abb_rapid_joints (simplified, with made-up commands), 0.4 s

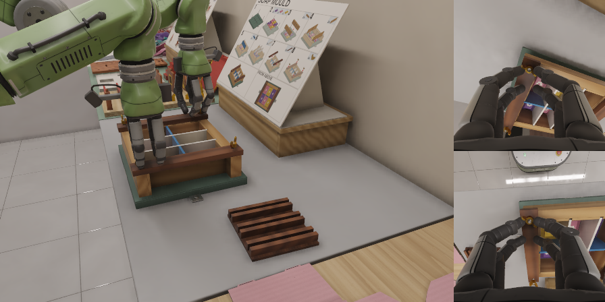R joints -14 -21 52 77 127 138 53, 433 -111 98, 0 0 -100, 3 100 0, 13, tips 18 -14 147, 18 15 147, -18 14 146, -18 -14 146. L joints -10 23 21 57 135 128 -107, 591 105 99, 0 0 -100, 32 -95 0, 13, tips 19 14 146, 18 -15 147, -18 -14 147, -18 14 147. Torso joints 784. Base. Camera 351 -714 407, 33 83 -45, 93 -37 -1
T_ROB_R: MoveAbsJ [-14.0,-20.8,52.1,77.1,127.2,138.3,53.2], v10, fine, tool0;
T_ROB_R: g_MoveTo 12.7;
T_ROB_R: Set_thumb [18.4,-14.1,146.6];
T_ROB_R: Set_index [18.4,14.6,146.6];
T_ROB_R: Set_middle [-18.4,14.0,146.3];
T_ROB_R: Set_ring [-18.4,-13.9,146.5];
T_ROB_L: MoveAbsJ [-10.3,23.3,21.4,57.5,134.7,127.6,-106.7], v10, fine, tool0;
T_ROB_L: g_MoveTo 13.4;
T_ROB_L: Set_thumb [18.5,14.0,146.3];
T_ROB_L: Set_index [18.4,-15.4,147.1];
T_ROB_L: Set_middle [-18.4,-14.3,146.6];
T_ROB_L: Set_ring [-18.4,14.5,146.8];
Set_torso [784.4];
Set_base [0.0,0.0,0.0];

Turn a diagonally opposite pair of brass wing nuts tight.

T_ROB_R: MoveAbsJ [-14.7,-22.0,54.8,75.5,127.4,138.1,41.4], v30, fine, tool0;
T_ROB_R: g_MoveTo 11.0;
T_ROB_R: Set_thumb [19.1,-13.4,145.9];
T_ROB_R: Set_index [18.4,14.3,146.5];
T_ROB_R: Set_middle [-18.4,14.4,146.2];
T_ROB_R: Set_ring [-18.4,-14.9,146.4];
T_ROB_L: MoveAbsJ [-10.6,24.3,20.3,58.1,134.1,128.5,-94.4], v20, fine, tool0;
T_ROB_L: g_MoveTo 9.0;
T_ROB_L: Set_thumb [18.3,13.3,146.8];
T_ROB_L: Set_index [18.4,-11.3,146.1];
T_ROB_L: Set_middle [-18.4,-14.6,146.7];
T_ROB_L: Set_ring [-18.4,14.2,147.0];
Set_base [-0.1,0.0,0.0];
